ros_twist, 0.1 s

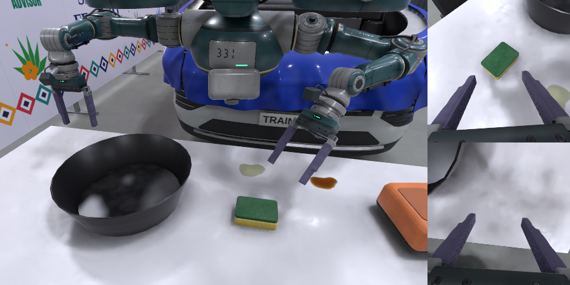R 224 -440 864, 4 0 -100, 2 -100 0, 80. L 341 161 861, 48 -46 -75, -69 -72 0, 80. Camera 825 80 1221, -83 -15 -53, -18 98 0

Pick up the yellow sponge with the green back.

right_twist: {linear: {x: 0.000, y: 0.000, z: 0.000}, angular: {x: 0.00, y: 0.00, z: 0.00}}
right_gripper: {position: 0.080}
left_twist: {linear: {x: 0.000, y: 0.004, z: -0.008}, angular: {x: 0.00, y: 0.00, z: 0.00}}
left_gripper: {position: 0.080}
